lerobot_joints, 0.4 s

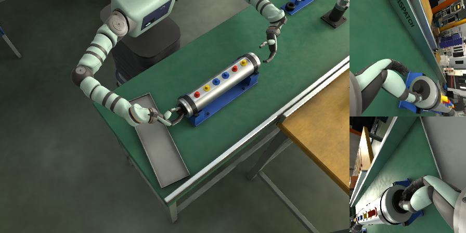R joints 78 88 -59 85 -46 57 -124, 643 -284 86, 10 100 0, 56 -5 -83, 14, tips 13 25 104, 18 51 105, 3 52 104. L joints 66 67 -32 77 147 -61 87, 684 218 87, 2 -99 10, -70 6 71, 62, tips 12 -2 105, 17 -76 106, 3 -76 105. Torso joints 90. Base. Camera 1071 -677 1178, -35 29 -89, 67 74 -2
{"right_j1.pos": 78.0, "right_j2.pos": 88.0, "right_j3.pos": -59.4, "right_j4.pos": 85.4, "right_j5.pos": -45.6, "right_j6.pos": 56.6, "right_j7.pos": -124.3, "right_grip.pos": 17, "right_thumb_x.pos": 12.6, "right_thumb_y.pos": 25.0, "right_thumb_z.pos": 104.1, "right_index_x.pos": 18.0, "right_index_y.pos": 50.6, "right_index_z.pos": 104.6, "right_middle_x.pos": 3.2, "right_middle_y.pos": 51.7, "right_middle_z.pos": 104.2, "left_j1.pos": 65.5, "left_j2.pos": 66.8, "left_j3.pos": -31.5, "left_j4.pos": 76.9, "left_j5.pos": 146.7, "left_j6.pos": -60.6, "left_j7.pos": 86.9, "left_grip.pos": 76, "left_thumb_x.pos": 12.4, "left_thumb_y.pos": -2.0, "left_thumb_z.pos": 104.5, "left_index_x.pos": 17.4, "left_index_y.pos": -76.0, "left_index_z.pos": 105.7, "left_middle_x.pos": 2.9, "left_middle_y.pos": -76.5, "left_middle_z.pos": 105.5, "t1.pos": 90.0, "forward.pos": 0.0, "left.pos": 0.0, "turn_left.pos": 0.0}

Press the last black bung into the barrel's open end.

{"right_j1.pos": 77.3, "right_j2.pos": 88.4, "right_j3.pos": -58.8, "right_j4.pos": 84.5, "right_j5.pos": -45.1, "right_j6.pos": 58.3, "right_j7.pos": -126.0, "right_grip.pos": 0, "right_thumb_x.pos": 15.6, "right_thumb_y.pos": 43.1, "right_thumb_z.pos": 98.2, "right_index_x.pos": 17.0, "right_index_y.pos": 40.0, "right_index_z.pos": 100.7, "right_middle_x.pos": 4.0, "right_middle_y.pos": 45.1, "right_middle_z.pos": 103.0, "left_j1.pos": 65.5, "left_j2.pos": 66.9, "left_j3.pos": -31.5, "left_j4.pos": 77.1, "left_j5.pos": 146.6, "left_j6.pos": -60.5, "left_j7.pos": 87.0, "left_grip.pos": 76, "left_thumb_x.pos": 12.6, "left_thumb_y.pos": -1.7, "left_thumb_z.pos": 104.4, "left_index_x.pos": 17.3, "left_index_y.pos": -76.0, "left_index_z.pos": 105.7, "left_middle_x.pos": 3.0, "left_middle_y.pos": -76.7, "left_middle_z.pos": 105.5, "t1.pos": 90.0, "forward.pos": 0.1, "left.pos": 0.6, "turn_left.pos": 0.2}
